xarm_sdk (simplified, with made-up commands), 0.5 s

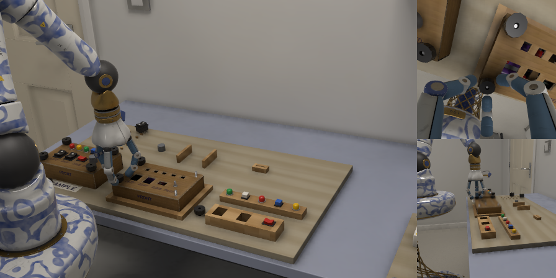R 355 -1 85, 0 0 -100, -15 -99 0, 36, tips 0 -26 146, 23 13 146, -22 14 147. Base. Camera -592 -832 766, 77 46 -44, 48 -87 -7
arm.set_servo_cartesian([355.1, -0.5, 85.3, -180.0, -0.2, -8.5])
arm.set_gripper_position(216)
arm.move_thumb(0.0, -25.7, 146.1)
arm.move_index(23.4, 12.7, 146.4)
arm.move_middle(-21.9, 13.6, 146.6)
base.move(0.0, 0.0, 0.0)

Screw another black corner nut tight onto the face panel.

arm.set_servo_cartesian([354.1, 8.1, 100.6, -179.9, -0.5, -5.0])
arm.set_gripper_position(226)
arm.move_thumb(0.0, -26.0, 146.1)
arm.move_index(23.7, 13.7, 146.4)
arm.move_middle(-22.4, 13.1, 146.6)
